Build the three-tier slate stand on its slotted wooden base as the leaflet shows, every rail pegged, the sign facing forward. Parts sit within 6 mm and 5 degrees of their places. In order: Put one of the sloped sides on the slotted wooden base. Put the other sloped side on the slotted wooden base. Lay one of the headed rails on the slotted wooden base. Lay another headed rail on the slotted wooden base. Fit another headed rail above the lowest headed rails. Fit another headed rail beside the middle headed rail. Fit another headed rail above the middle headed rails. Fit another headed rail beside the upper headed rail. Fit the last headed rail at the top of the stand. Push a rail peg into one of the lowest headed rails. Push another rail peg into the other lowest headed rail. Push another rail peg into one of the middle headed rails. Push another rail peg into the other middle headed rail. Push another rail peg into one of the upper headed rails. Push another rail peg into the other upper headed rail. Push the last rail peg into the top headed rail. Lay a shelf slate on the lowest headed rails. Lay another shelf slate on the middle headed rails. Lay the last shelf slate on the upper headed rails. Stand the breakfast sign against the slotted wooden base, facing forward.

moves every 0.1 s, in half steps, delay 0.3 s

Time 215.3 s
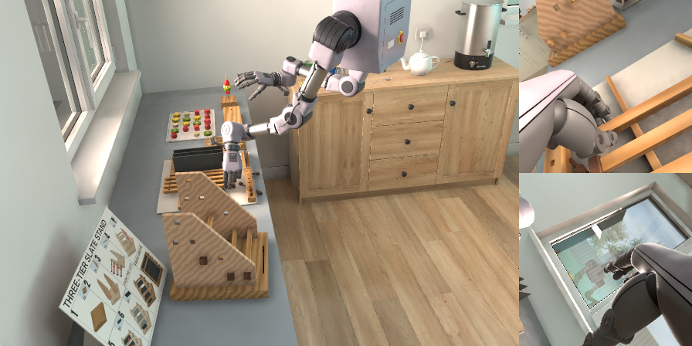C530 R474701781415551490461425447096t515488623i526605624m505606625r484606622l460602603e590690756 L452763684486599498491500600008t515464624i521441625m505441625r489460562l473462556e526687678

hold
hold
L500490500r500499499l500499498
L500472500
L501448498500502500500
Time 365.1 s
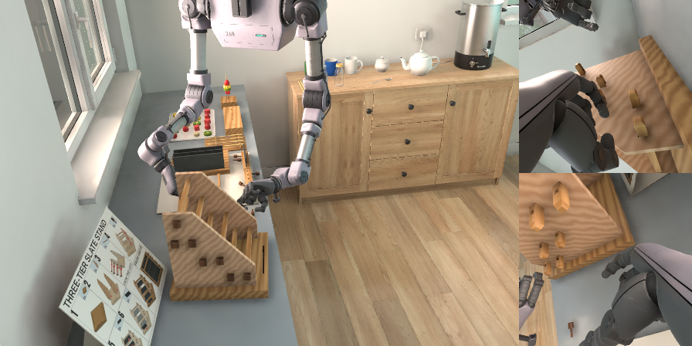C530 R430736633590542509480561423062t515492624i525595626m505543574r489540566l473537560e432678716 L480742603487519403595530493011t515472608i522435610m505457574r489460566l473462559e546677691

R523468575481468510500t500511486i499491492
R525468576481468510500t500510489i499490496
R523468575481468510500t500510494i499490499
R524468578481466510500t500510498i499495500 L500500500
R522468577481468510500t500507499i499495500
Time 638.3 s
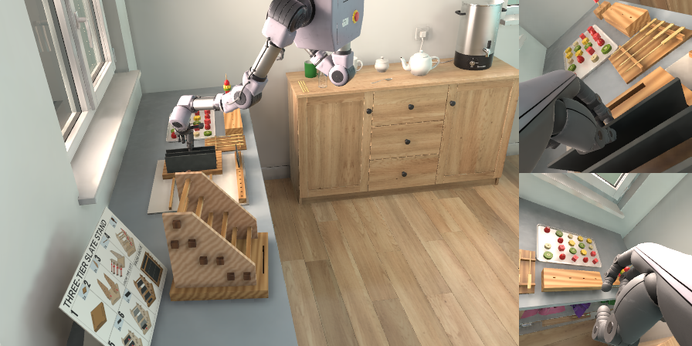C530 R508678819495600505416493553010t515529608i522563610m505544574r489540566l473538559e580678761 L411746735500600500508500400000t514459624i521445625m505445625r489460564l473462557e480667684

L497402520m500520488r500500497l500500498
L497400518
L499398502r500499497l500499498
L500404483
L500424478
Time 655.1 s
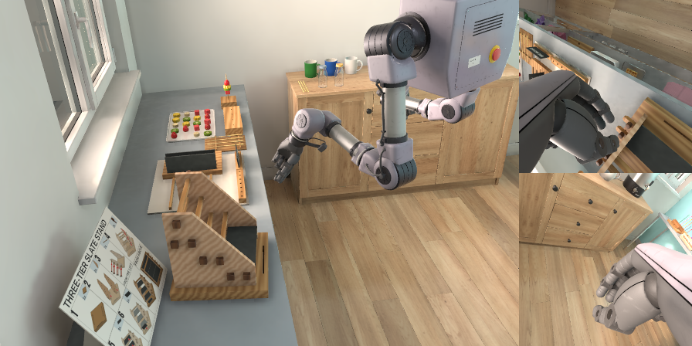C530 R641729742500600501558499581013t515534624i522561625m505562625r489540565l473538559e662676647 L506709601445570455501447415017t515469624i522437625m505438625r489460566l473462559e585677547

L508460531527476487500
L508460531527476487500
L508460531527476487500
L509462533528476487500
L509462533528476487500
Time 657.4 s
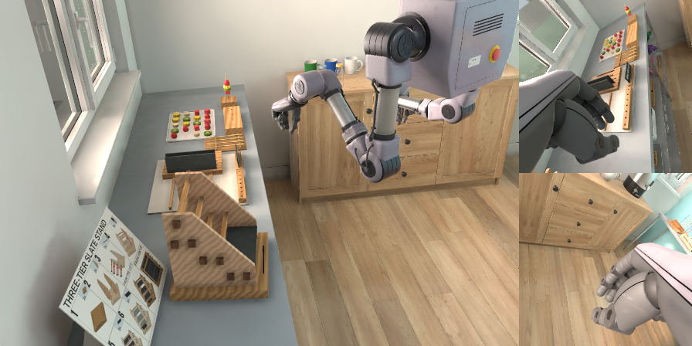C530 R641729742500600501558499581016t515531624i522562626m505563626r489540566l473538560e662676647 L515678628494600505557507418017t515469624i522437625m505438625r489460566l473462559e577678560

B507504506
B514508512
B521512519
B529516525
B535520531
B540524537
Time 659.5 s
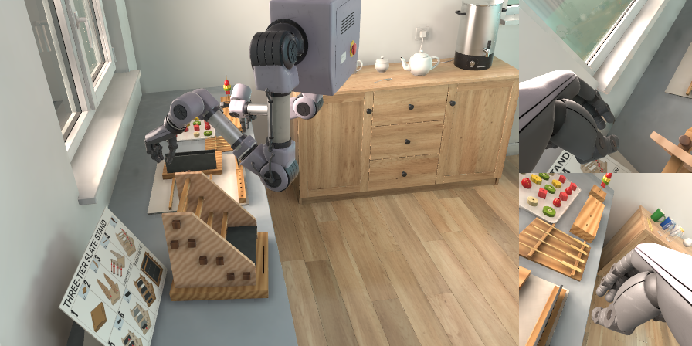C530 R472729746500600501511499599016t515531624i522562626m505563626r489540566l473538560e531676673 L417678586493600502590507457017t515469624i522437625m505438625r489460566l473462559e502678556

B531518528
B524514522
B517510516
B510505509
hold
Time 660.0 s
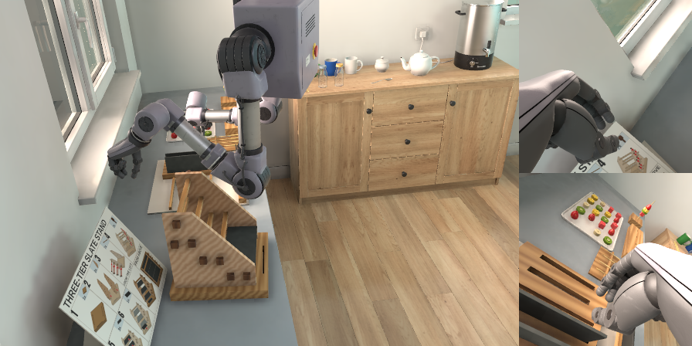C530 R422729730500600501495499600016t515531624i522562626m505563626r489540566l473538560e496676668 L393678563492600500595508471017t515469624i522437625m505438625r489460566l473462559e484678548

hold
hold
hold
hold
R496524500
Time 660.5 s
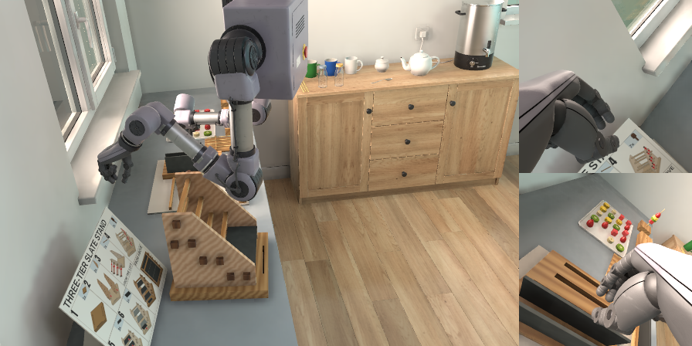C530 R412729726500600501492499600016t515531624i522562626m505563626r489540566l473538560e489676667 L389678558492600500596507474017t515469624i522437625m505438625r489460566l473462559e480678546

R493550502
R494566500
R498562499
R500552500
R500538500
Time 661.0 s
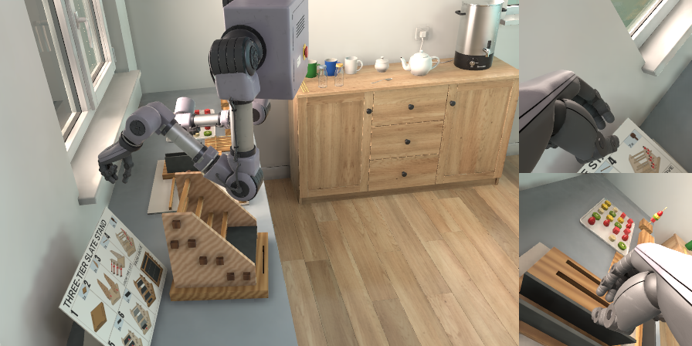C530 R412734726500600501492499600016t515531624i522562626m505563626r489540566l473538560e487675667 L389678558492600500596507474017t515469624i522437625m505438625r489460566l473462559e480678546

R500518500
R500506500
hold
hold
hold
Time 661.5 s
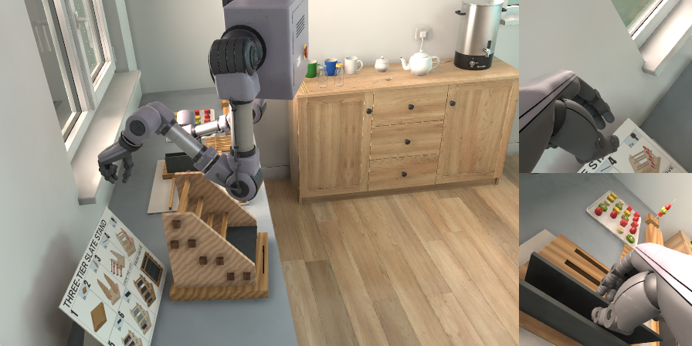C530 R411746726500600501492499600016t515531624i522562626m505563626r489540566l473538560e484674667 L389678558492600500596507474017t515469624i522437625m505438625r489460566l473462559e480678546

hold
hold
R502500501
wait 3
Rt500502500i500497500m500498500
Rt500505500i499494500m500494500
Rt500505500i499493500
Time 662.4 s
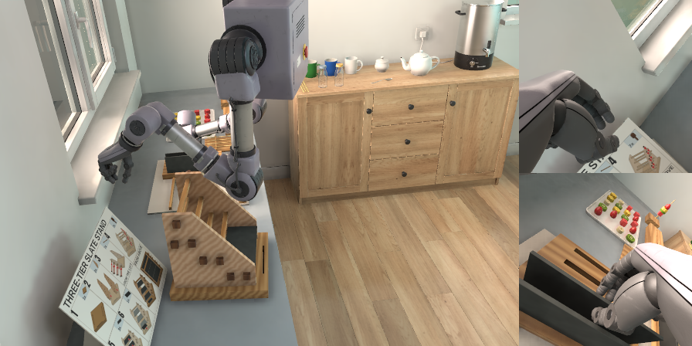C530 R411746726500600501492499600016t515531624i522562626m505563626r489540566l473538560e484674667 L389678558492600500596507474017t515469624i522437625m505438625r489460566l473462559e480678546

Rt500505500i499493500m500494500
Rt500505500i499493500m500494500
Rt500505500m500494500
Rt501508498i499494498m500496498
Rt503525489i499486494m500490493r500500498l500500498
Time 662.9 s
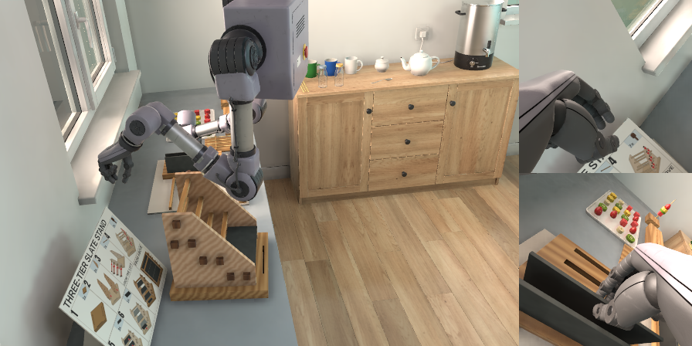C530 R411746726500600501492499600004t515537625i521555626m505556626r489540566l473538560e484674667 L389678558492600500596507474017t515469624i522437625m505438625r489460566l473462559e480678546

Rt506539477i498479489m500484488r500500497
Rt506541474i498477487m500481487l500500497
Rt507541475i498475487m500480488r500500497
Rt507540476r500500497l500500498
Rl500500498
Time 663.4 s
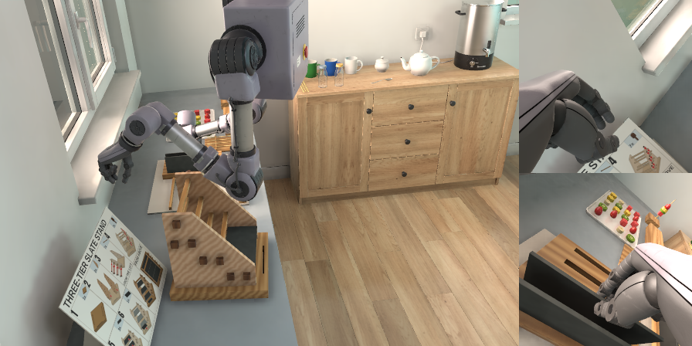C530 R411746726500600501492499600000t515540624i521553626m505553625r489540564l473538558e484674667 L389678558492600500596507474017t515469624i522437625m505438625r489460566l473462559e480678546

Rr500500497l500500498
hold
Rr500501497l500501498
hold
hold
R500496500r500501499l500501498
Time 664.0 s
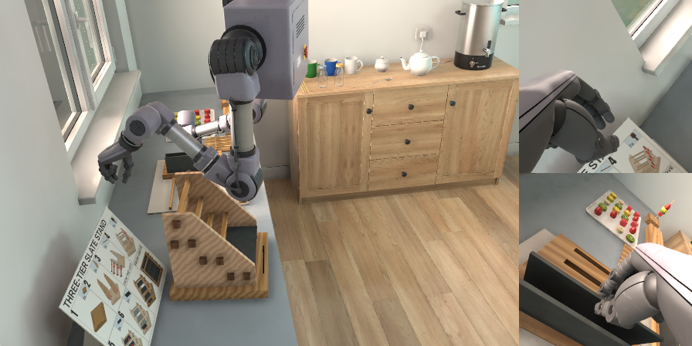C530 R412746726500600501492499600000t514540624i521553626m505553625r489540559l473538555e484674667 L389678558492600500596507474017t515469624i522437625m505438625r489460566l473462559e480678546

R500480500
R499462504
R491442514496502500500r500501499l500501499
R481426527491506501500
R470422544483510504500
R469424552476514506500
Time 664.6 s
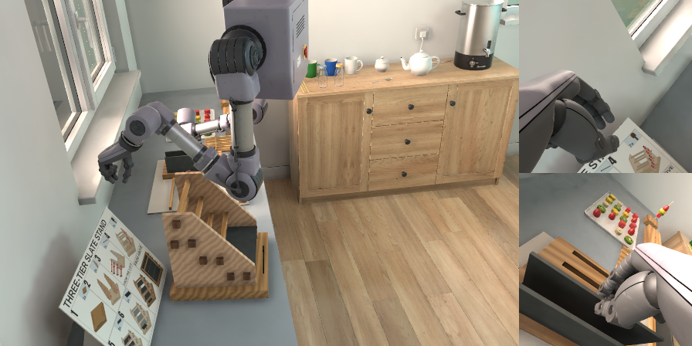C530 R411742727500600501492499600000t514540624i521553626m505553625r488542557l472539552e486675667 L389678558492600500596507474017t515469624i522437625m505438625r489460566l473462559e480678546

R482424536472516506500
R497422514469518508500
R510422491469518509500
R519422479469518509500
R525422473470518510500
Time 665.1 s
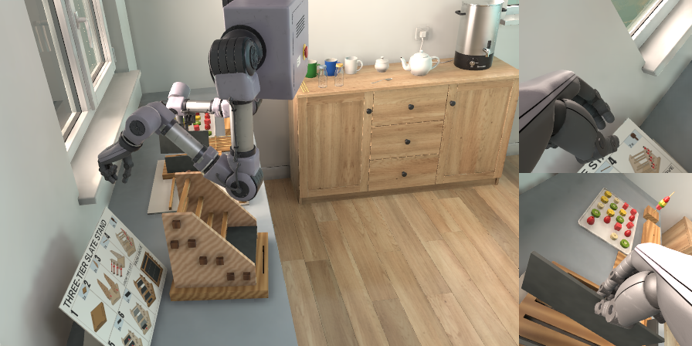C530 R406725735496599487500513599000t514540624i521553626m505553625r488543556l472540551e480671679 L389678558492600500596507474017t515469624i522437625m505438625r489460566l473462559e480678546

R526422471470518512500
R531424465469518514500
R535424458469518514500
R543432448473516513500
R550438438476514512500
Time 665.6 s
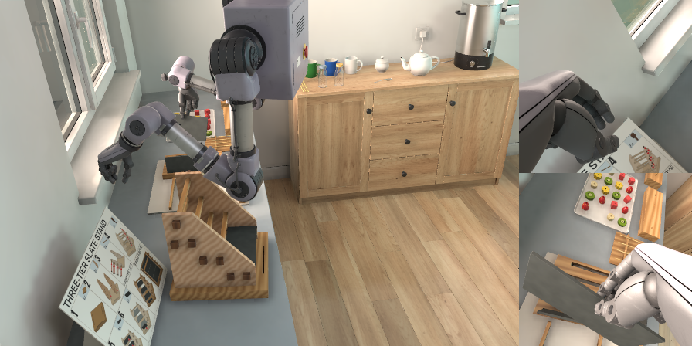C530 R409705730482591463514540591000t514540624i521553626m505553625r488543556l472540551e487669689 L389678558492600500596507474017t515469624i522437625m505438625r489460566l473462559e480678546

R553450428479510509500
R554460426482510508500t508540476i498474487m500481489
R545470438486508508500
R532480456490504505500
R515488478492502503500
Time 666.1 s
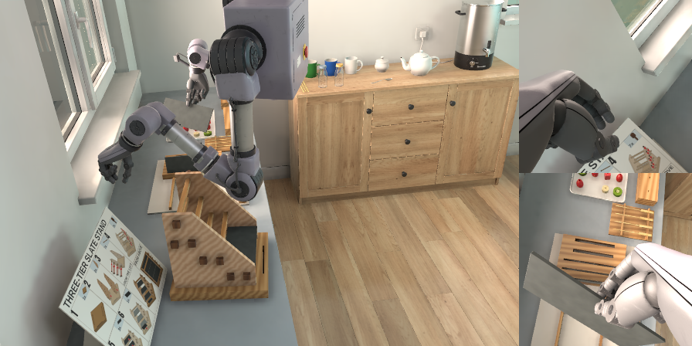C530 R421685714465577446520562576000t514540624i521553626m505553625r488543556l472540551e507665702 L389678558493600500596507474017t515469624i522437625m505438625r489460566l473462559e480678546

R504496491
hold
hold
hold
hold
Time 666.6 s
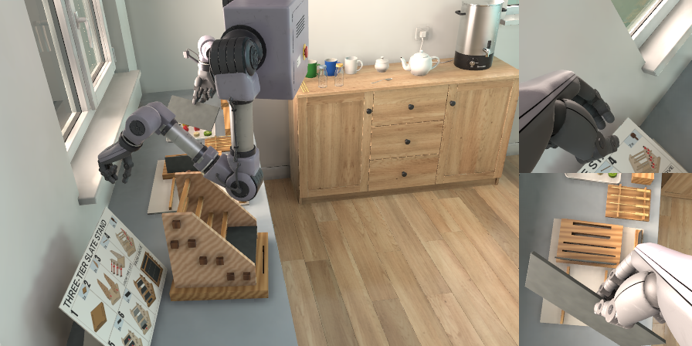C530 R428680704459571443520568570000t515540624i521553626m505553625r488543556l472540551e519660708 L389678558492600500596507474017t515469624i522437625m505438625r489460566l473462559e480678546

R499498502
R497500503
hold
hold
R500498500
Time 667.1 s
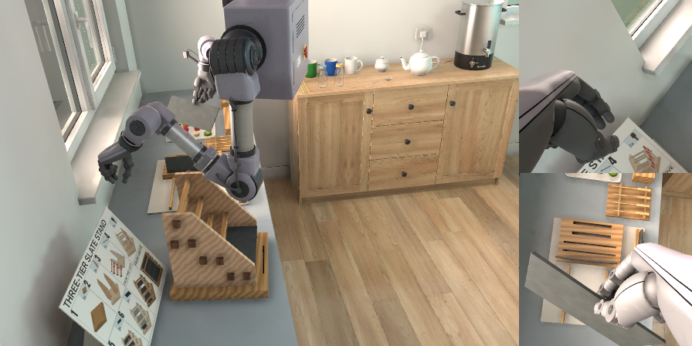C530 R428680704459571442520568570000t515540624i521553626m505553625r488543556l472540551e519660708 L389678558492600500596507474017t515469624i522437625m505438625r489460566l473462559e480678546

hold
B499501499
B496506496
B491512492
B487520487
B483526483
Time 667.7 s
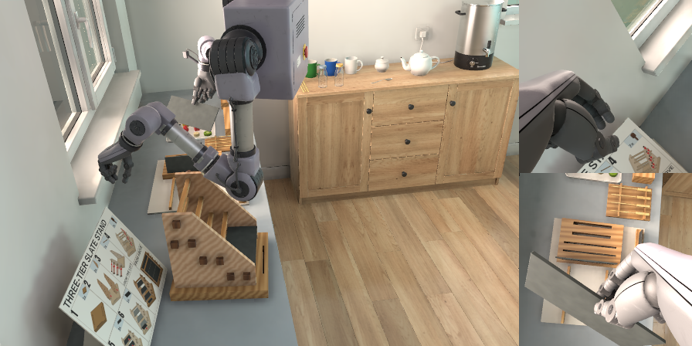C530 R427680704459571442520568570000t515540624i521553626m505553625r488543556l472540551e519660707 L389678558492600500596507474017t515469624i522437625m505438625r489460566l473462559e480678546

B479533479
Rt508541475i498473485m500482489 B475538476
B472543472
B469547469
B467551467
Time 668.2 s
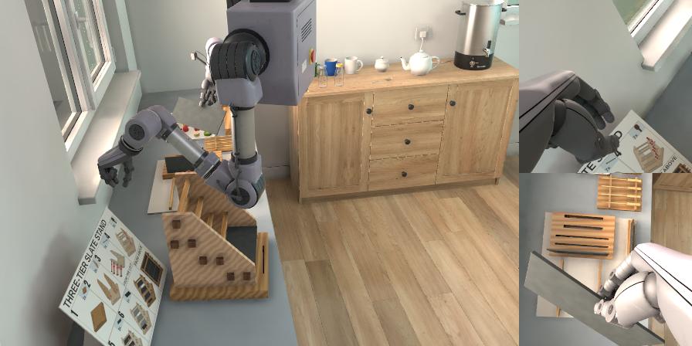C530 R435680697457571444523568569000t515540624i521553626m505553625r488543556l472540551e529660694 L390678553492600500595507470017t515469624i522437625m505438625r489460566l473462559e481678535

B464556464
B463558462
B463560461
B461562460
B461562461
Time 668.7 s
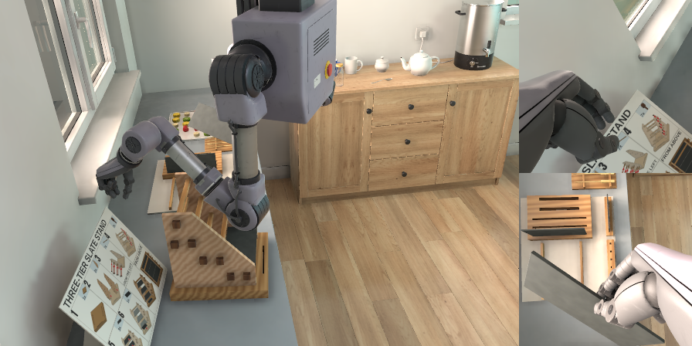C530 R458680672450571450532569566000t515539624i521553626m505553625r488543556l472540551e548660661 L395678535493600501591507458017t515469624i522437625m505438625r489460566l473462559e483678508

B462561461
B463560461
B463558462
B464556464
B466552467
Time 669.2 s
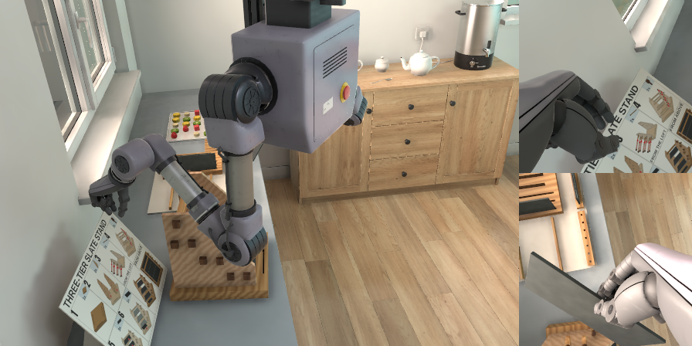C530 R479680641443571458541568560000t515539624i521553626m505553625r488543556l472540551e567660617 L397678515493600502584507446017t515469624i522437625m505438625r489460566l473462559e480678475

B470547470
B473543472
B476538475
B478533478
B482526483
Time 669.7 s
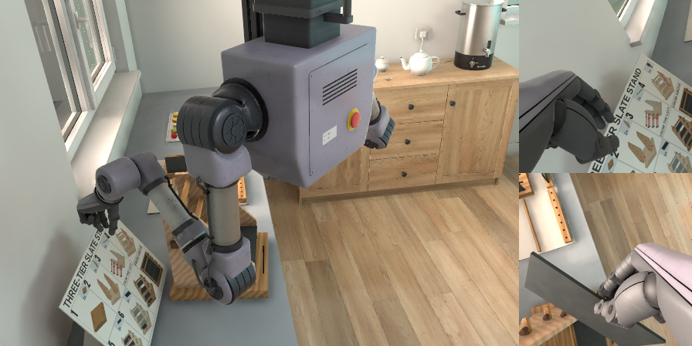C530 R493680613439571465548569555000t515539624i521553626m505553625r488543556l472540551e578660575 L396678497493600503577507436017t515469624i522437625m505438625r489460566l473462559e473678446

B486520487
B492512492
B496506496
hold
hold
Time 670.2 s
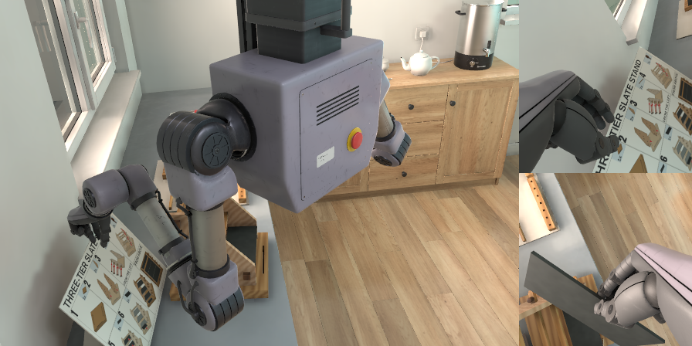C530 R500680593436571470552569551000t515539624i521553626m505553625r488543556l472540551e582660551 L394678485493600504571507430017t515469624i522437625m505438625r489460566l473462559e468678430

hold
hold
hold
R502520488496506509500t509541475m500483490
R506542474492512521500
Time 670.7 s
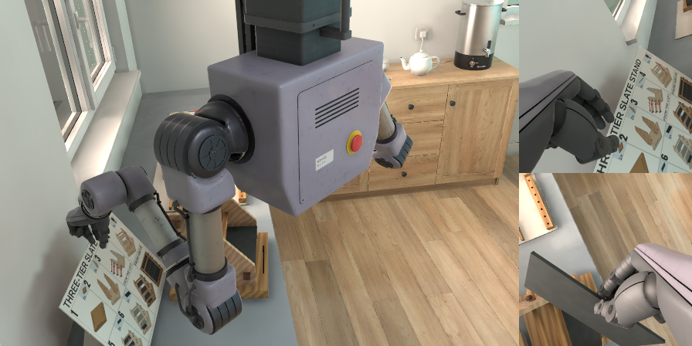C530 R501680592436571471553568551000t515539624i521553626m505553625r488543556l472540551e582660549 L394678485493600504570507429017t515469624i522437625m505438625r489460566l473462559e467678429

R511560461489516528500
R509564459488518532500
R508568458488520532500
R508570456490520532500
R507570453492520533500
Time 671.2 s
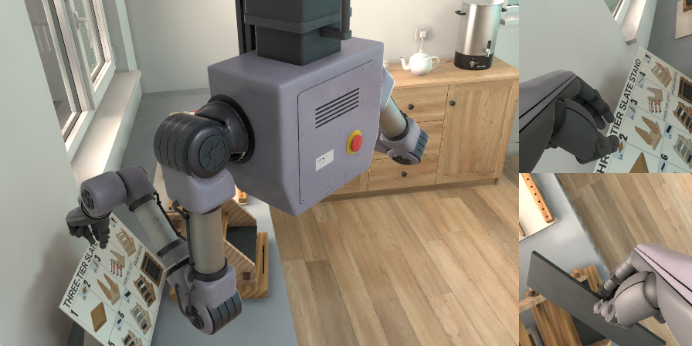C530 R501687587426561472547577544000t516539624i521553626m505553625r488543556l472540551e593656544 L394678485494600504570507429017t515469624i522437625m505438625r489460566l473462559e467678429

R509570454493520534500
R508568456493520534500
R508568456495520535500
R506568455498518533500
R506568455498518533500
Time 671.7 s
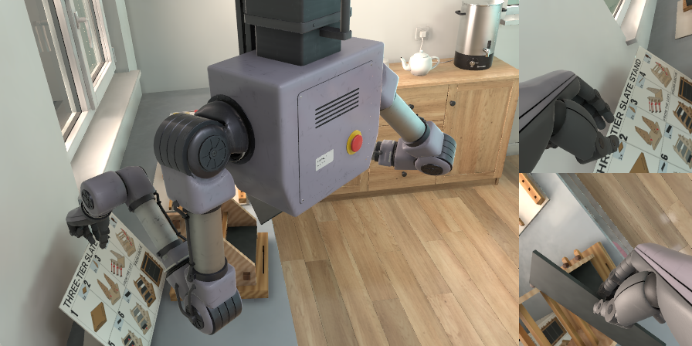C530 R502703577409538481531590531000t516539624i521553626m505552625r488543556l472540551e604655525 L394678485494600504570507429017t515469624i522437625m505438625r489460566l473462559e467678429

R504560461497516529500
R505548470498514523500t507541475m500484491
R504526484499508513500
hold
R500500500
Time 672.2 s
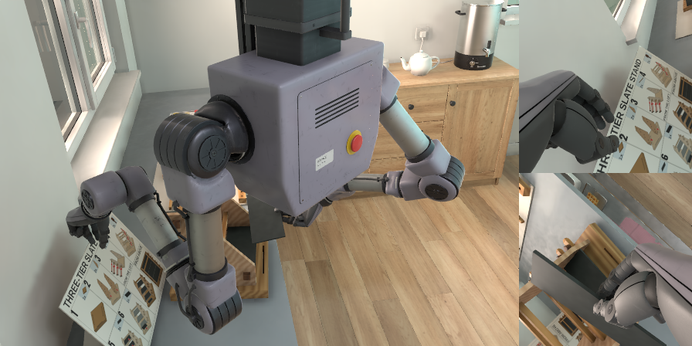C530 R504721565400505498505597524000t516539624i521553626m505552625r488543556l472540551e601659504 L394678485493600504570507429017t515469624i522437625m505438625r489460566l473462559e467678429

hold
hold
hold
R497496501
hold
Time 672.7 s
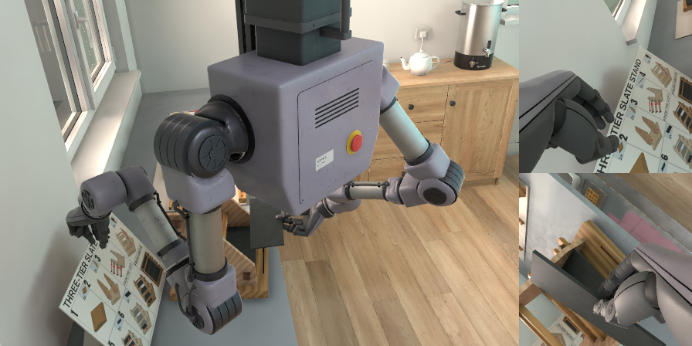C530 R504725563400500502500597524000t516539624i521553626m505552625r488543556l472540551e600660501 L394678485493600504570507429017t515469624i522437625m505438625r489460566l473462559e467678429

hold
Rm500485492
hold
hold
R483500500504506500500
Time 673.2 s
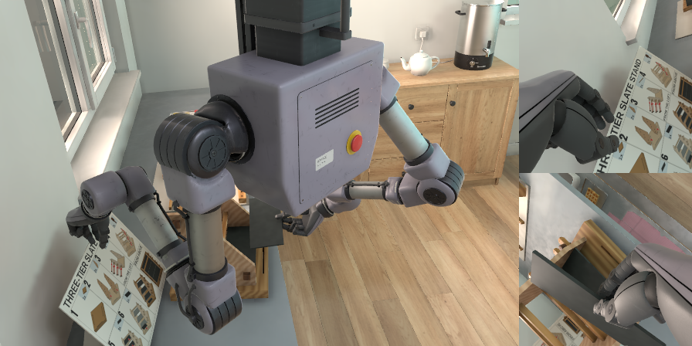C530 R504724563400500502501597524000t516539624i521553626m505552625r488543556l472540551e599660501 L394678485493600504570507429017t515469624i522437625m505438625r489460566l473462559e467678429

R466500500507510498500
R448500497
R442498501
R437498504
R435498503
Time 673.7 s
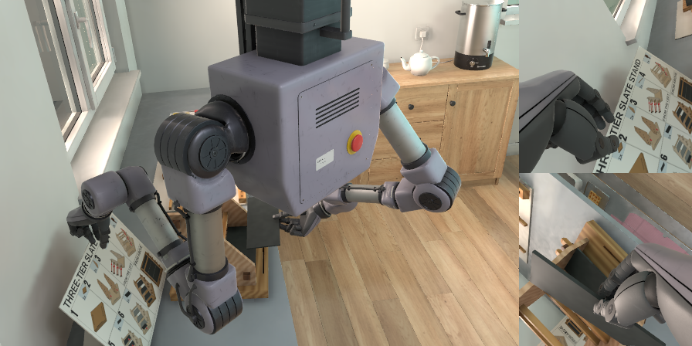C530 R501725563400501505502597526000t516539624i521553626m505552625r488543556l472540551e595662496 L394678485493600504570507429017t515469624i522437625m505438625r489460566l473462559e467678429

R435502501497500501500
R435506503492500499500
R435512503485500501500
R437518504478498500500
R441520503478498500500
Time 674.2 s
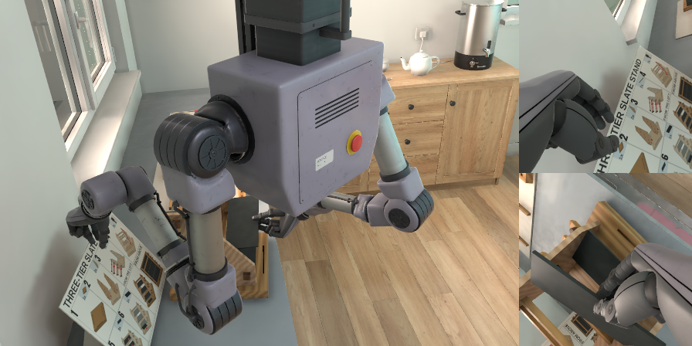C530 R484725563400501506503597526000t516539624i521553626m505552625r488543556l472540551e577671491 L394678485493600504570507429017t515469624i522437625m505438625r489460566l473462559e467678429

R445520505480498501500
R456520503487498501500
R471518502495498502500
R487520501499500504500
R496520500500500504500
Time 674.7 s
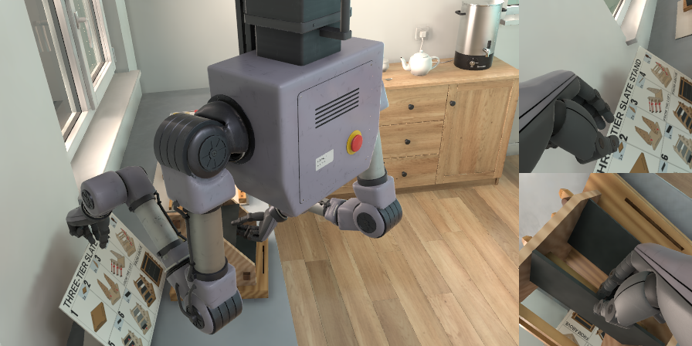C530 R468730564400502505502600509000t516539624i521553626m505552625r488543556l472540551e560676495 L394678485493600504570507429017t515469624i522437625m505438625r489460566l473462559e467678429

R500512500
Rt507542475m500487493
hold
hold
R500500500t503523490i499486494m500493496 L488514487
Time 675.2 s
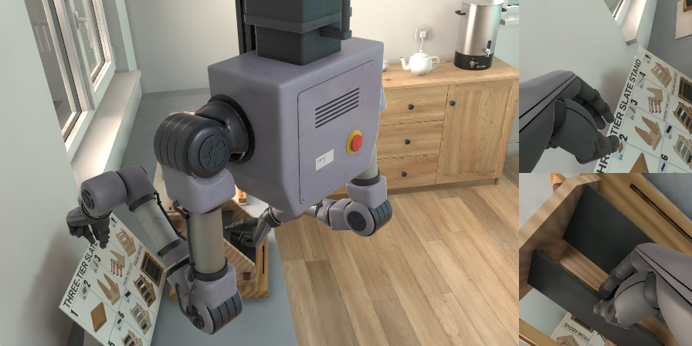C530 R464734564400500504500600507000t515539624i521552626m505552625r488543556l472540551e556677498 L394678485493600504570507429017t515469624i522437625m505438625r489460566l473462559e467678429

Rt501500500i500499500m500499500 L473530470499500497500
Rt500499500i500501500m500501500 L458544452
Rt500499500 L454550448499502497500
Ri500500499m500501499 L461546455499502497500
R502500501t500500499i500500499 L470534467499500497500
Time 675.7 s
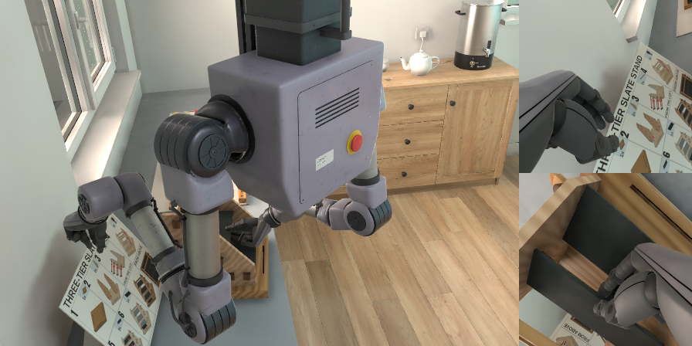C530 R464734564400500504500600507000t515538624i521554626m505553625r488543556l472540551e556677498 L392681482494600503570506429017t515469624i522437625m505438625r489460566l473462559e463677419

R523498502t500496499i500504499m500505499 L483518483
R545494500t500492500i501509499m500509500r500498505l500499504
R559484501505494498500t499494501i501509499m500509500r500499505
R554472505511488494500t499498501i501506500m500504501r500500506l500499504
R532468510519482490500i500501500r500499505l500499504
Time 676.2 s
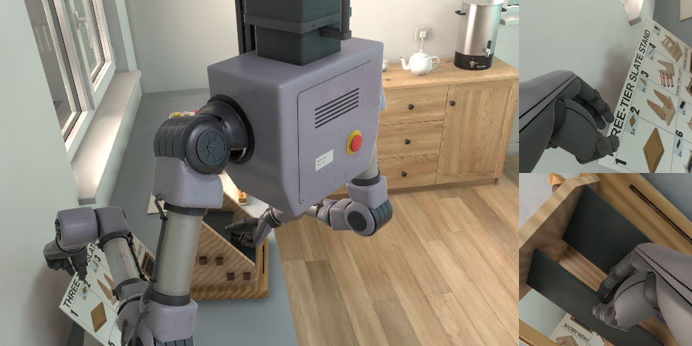C530 R465734564400499504500600507005t516536624i521556626m505556625r488543556l472540551e558677498 L382691472496600502570504429017t515469624i522437625m505438625r489460566l473462559e449667392

R517470511523478490500t500501500i500498501r500499505l500499504
R508470514526476488500
R508468514527474487500l500499502
R506468513527474487500
R506470513526476488500
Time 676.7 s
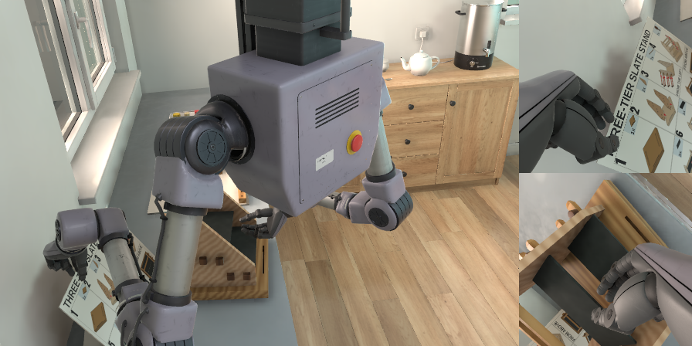C530 R476729565400505494504598517018t515531625i522564625m505563626r489541563l473538557e570675500 L383691472496600502570504429017t515469624i522437625m505438625r489460566l473462559e449667392

R508470514528476489500
R508470512526476488500
R506470511526474488500
R506468513527474487500
R506468511527474487500
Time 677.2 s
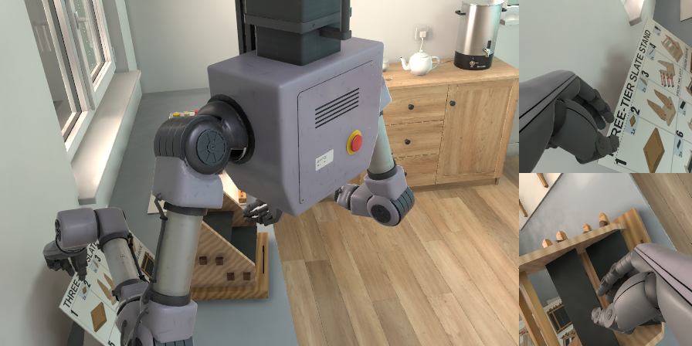C530 R479720568406522473508589545016t515531625i522563626m505563626r489541566l473537559e572674504 L383691472496600502570504429017t515469624i522437625m505438625r489460566l473462559e449667392

R505470510526476488500
R505470510526476488500
R506470511527476487500
R506470511527474487500
R505468510526474488500
